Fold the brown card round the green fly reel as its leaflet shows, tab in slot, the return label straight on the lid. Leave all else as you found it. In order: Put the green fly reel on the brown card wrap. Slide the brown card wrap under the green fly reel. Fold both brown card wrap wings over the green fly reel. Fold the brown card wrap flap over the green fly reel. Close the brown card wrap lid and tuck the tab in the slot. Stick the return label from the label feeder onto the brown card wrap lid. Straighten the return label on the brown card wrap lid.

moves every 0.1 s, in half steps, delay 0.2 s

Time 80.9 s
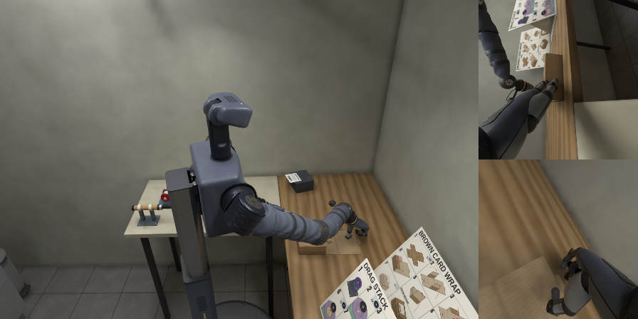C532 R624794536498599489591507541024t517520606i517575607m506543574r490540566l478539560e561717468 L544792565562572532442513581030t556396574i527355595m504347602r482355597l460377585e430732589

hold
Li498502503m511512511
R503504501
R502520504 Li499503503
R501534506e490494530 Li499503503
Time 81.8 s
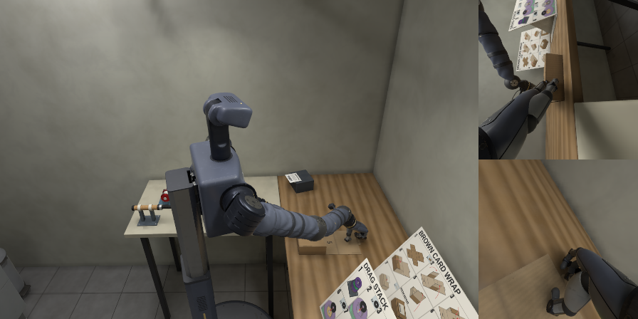C532 R624800537498599489591507541024t517520606i517575607m506543574r490540566l478539560e559716473 L544792565562572532442514581029t556396574i527356596m504347602r482355597l460377585e430732589

Lm511511510
Ri499500502
R499506498 Li498502503
R493506499
R487506497 Li498503503m511511510
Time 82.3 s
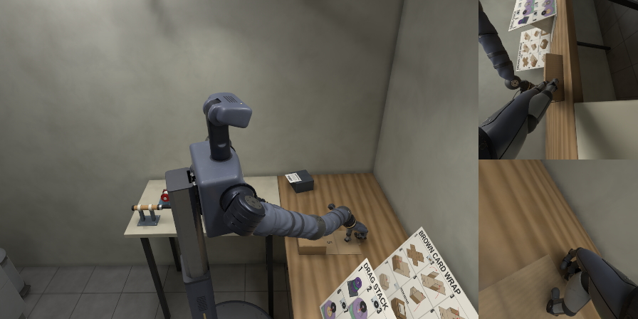C532 R624800537498599489591506541024t517520606i517574607m506543574r490540566l478539560e558716474 L544792565562572532442513581029t556396574i527357597m504347602r482355597l460377585e430732589

R484508499 Li498505505
R484508499 Li498504504
R482508500 Li498501501
R482508500 Lm511510509
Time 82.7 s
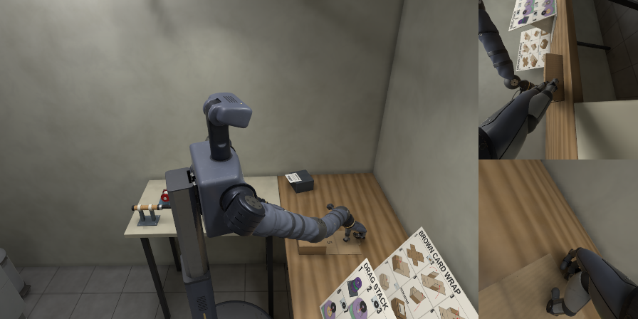C532 R622800537499599489591506541024t517520606i516575607m506543574r490540566l478539560e559717471 L544792565562572532442513581029t556396574i527357598m504347602r482355597l460377585e430732589

R485506501e505498488
R487504502499498503500e507494492
R490500503i501493500e505494493
R492494502i501492499 Li497501500
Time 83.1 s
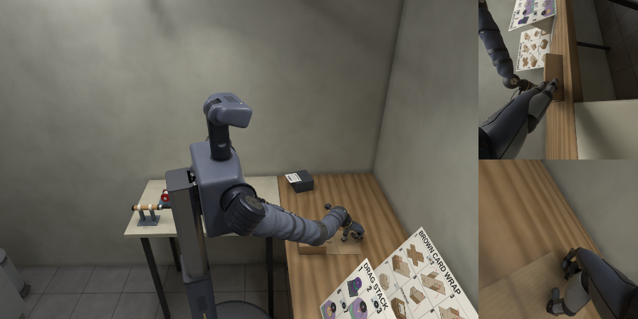C532 R620799537499599489591505541027t517520606i516580609m506543574r490540566l478539560e560718468 L544792565562572532442513581029t556396574i527357598m504347602r482355597l460377585e430732589

R490482503i501490498
R488470504i502489497
R484464504i502487496 Lm512510510
R479464504i502486496 Li497500501
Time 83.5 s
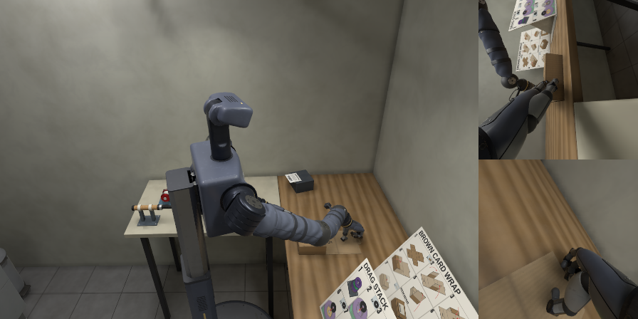C532 R620797536498599489591506541028t517520606i515581610m506543574r490540566l478539560e562717466 L544792565562572532443514581029t556396574i527357596m504347602r482355597l460377585e430732590

R475468504i502486495
R473474505i503485495 Li497501502m512510509
R479488504i502485495 Lm512509509
R490502503i502486496
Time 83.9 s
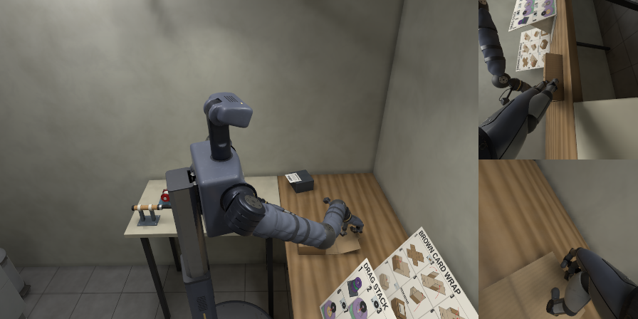C532 R618789537499599489591506541027t517520606i516579609m506543574r490540566l478539560e564715461 L544792565562572532443513581030t556396574i527356597m504346601r482355597l460377585e430732590

R516512501493498504500i502487497
R539518498485498505500i502489498 Li497501501m511511510
R553526489479498504500i501493499
R551534476480496501500i500498501 Li496501501
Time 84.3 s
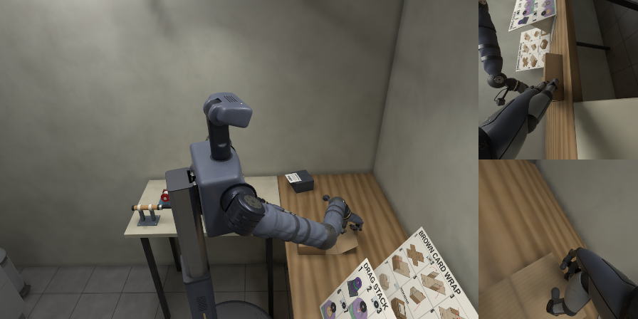C532 R618787537498599488591507541022t517520606i517571605m506543574r490540566l478539560e565714462 L544792565562572532443513581030t556396574i527356597m504346601r482355597l460377585e430732590

R532540457481496498500i499506503 Lm511510509
R514538444485498497500i498509503 Lm511511509
R505526457i499508502 Li496502501
R504512482497500499500
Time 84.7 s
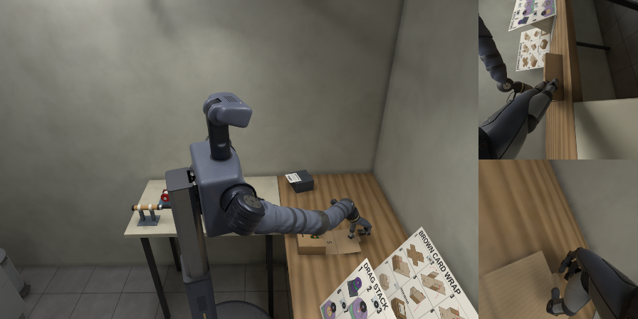C532 R627793531497597474590514542020t517520606i518566606m506543574r490540566l478539560e561712474 L544792565562572532443513581030t556396574i527356597m504346601r482355597l460377585e430732589

R502504499i500502500 Lm511512511
Li496500500m511512511
hold
Li496500500
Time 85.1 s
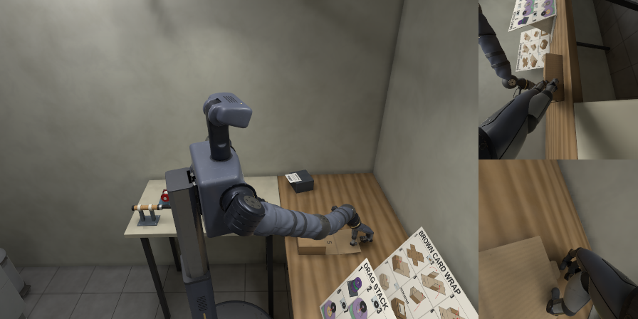C532 R627796525498596470590515542024t517520606i517574608m506543574r490540566l478539560e562713472 L544792565562572532443513581029t556396574i527357596m504347602r482355597l460377585e430732590

R500502500 Li496500501m512512511
R494508501499500503500 Li496500501m512512511
R487516502 Li496501502
R485514501500500500500
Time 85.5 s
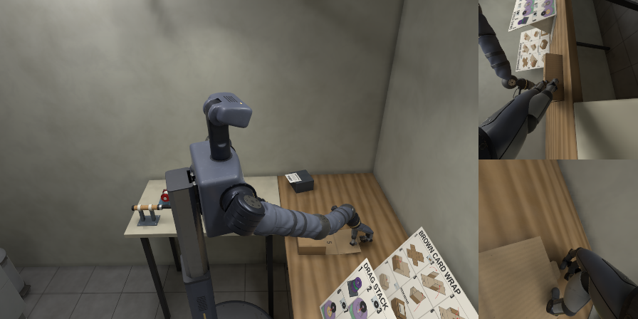C532 R627796526498596470590515542024t517520606i517574608m506543574r490540566l478539560e562713471 L544792565562572532443513581029t556396574i527357596m504347602r482355597l460377585e430732590

R485508501502500495500
R488508499506500486500e509508460 Li496501500
R487510500510500479500
R487506500511500478500t500499501 Li496501501
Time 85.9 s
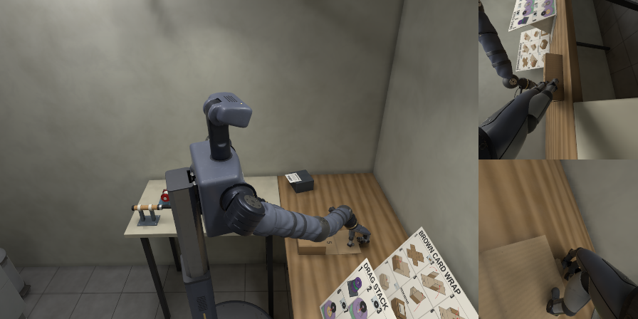C532 R624798526499596470590514541024t517520606i517575608m506543574r490540566l478539560e561715469 L544792565562572532443513581030t556396574i527357597m504346601r482355597l460377585e430732590

R485504501511500481500i500498499 Li496502502m512512512
R487500502508500485500t501504500i501493498m500500499r500500498l501500499
R486500503505500488500t501511498i502487496m500500497r500500497l501500497 Li496501501
R484502504503500492500t502514496i503484494r500500497 Li496502502m512513512
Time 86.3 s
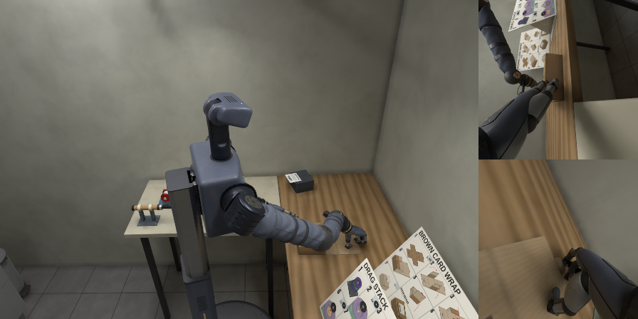C532 R622799526513597477591497542025t516520606i516577608m506543574r490540566l478539560e563718460 L544792565562572532443513581029t556396574i527357597m504346602r482355597l460377585e430732590

R481506503t501507498i502489496m500500497r500500497l501500497 Lm512514512
R480508506500498504500t499489502i500501500m500500503r500500502l500500502
R479508508497496508500r500500502l500500502 Li495502503
R488508506497498508500r500500502 Lm512511509
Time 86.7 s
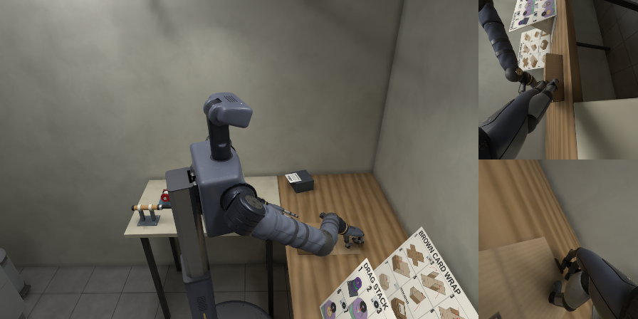C532 R621798525520596479591490541011t518533603i516574608m506543571r490540563l479539556e562719457 L544792565562572531443514581029t556396574i527357597m504347603r482355597l460377585e430732590

R498508501496500506500r500501501l500500501 Li495500501
Rt501498501 Li496500500
Rt500499500 Li496500500
Rt501499500i500499501 Li496499498m512511510
